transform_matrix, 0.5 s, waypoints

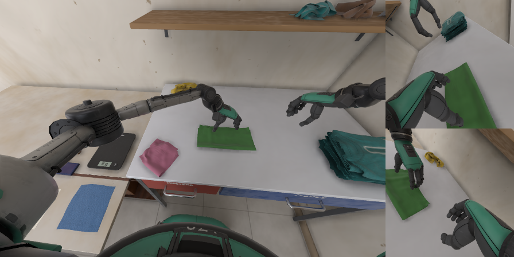R 501 -355 996, 1 0 -100, 90 43 1, 40, tips 15 20 124, 21 74 125, 4 74 125, -13 75 122, -27 77 109. L 511 -103 895, -1 -2 -100, -23 97 -1, 90, tips 15 6 125, 21 -99 126, 4 -99 125, -12 -99 122, -27 -98 106. Base. Head 6 46. Camera 110 8 1352, 64 7 -76, 10 -99 -1
right matrix: -0.429 0.903 0.010 0.501 0.903 0.429 0.005 -0.355 0.000 0.011 -1.000 0.996; gripper: 0.040; thumb: 0.015 0.020 0.124; index: 0.021 0.074 0.125; middle: 0.004 0.074 0.125; ring: -0.013 0.075 0.122; little: -0.027 0.077 0.109
left matrix: -0.972 -0.233 -0.008 0.511 -0.233 0.972 -0.016 -0.103 0.011 -0.013 -1.000 0.895; gripper: 0.090; thumb: 0.015 0.006 0.125; index: 0.021 -0.099 0.126; middle: 0.004 -0.099 0.125; ring: -0.012 -0.099 0.122; little: -0.027 -0.098 0.106
base: 0.000 0.000 0.000
head: 0.101 0.799

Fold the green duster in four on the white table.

right matrix: -0.429 0.903 0.010 0.501 0.903 0.429 0.005 -0.354 0.000 0.011 -1.000 0.996; thumb: 0.015 0.019 0.124
left matrix: -1.000 -0.029 -0.012 0.503 -0.029 0.999 -0.016 -0.111 0.012 -0.016 -1.000 0.855; ring: -0.012 -0.100 0.122; little: -0.028 -0.099 0.105
